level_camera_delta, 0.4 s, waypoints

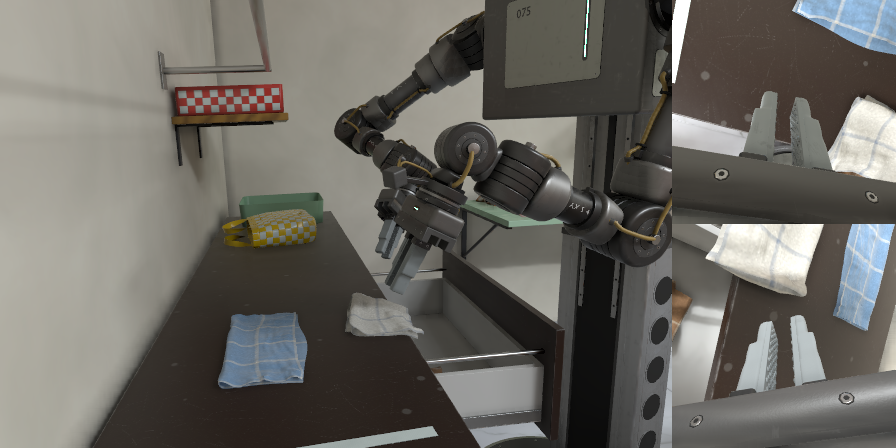R 91 257 950, -40 75 -53, -57 -66 -49, 14. L 79 222 646, -46 88 -6, -20 -4 98, 14. Base. Camera 1162, -1 20 98, 100 4 0

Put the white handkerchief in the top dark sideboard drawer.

R522510491492512506528 L500500500 B500500500
